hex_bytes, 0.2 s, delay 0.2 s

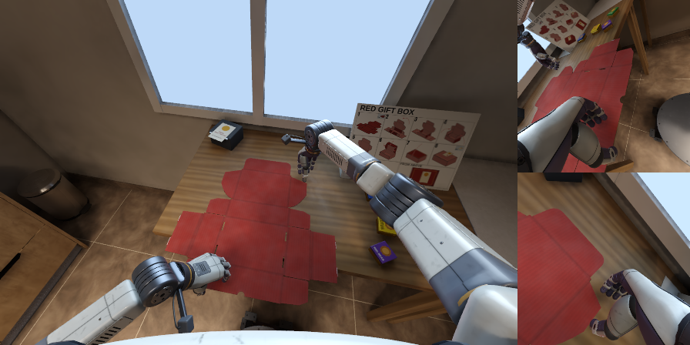R 175 656 541, 0 91 -42, 0 42 91, 51, tips 15 14 125, 21 79 126, 4 80 125, -12 81 122, -27 82 109. L -131 677 150, -7 100 -5, -82 -9 -57, 51, tips 15 -14 124, 21 -79 126, 4 -80 125, -12 -80 122, -27 -82 109. Base. Head 0 50. Camera 708, 0 77 64, 100 0 0

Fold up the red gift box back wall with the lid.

81A76A84F8008008007808008008008008008008008008008008008008008008007FB809813800800800789800800800800800800800800800800800800800800800800800800800800
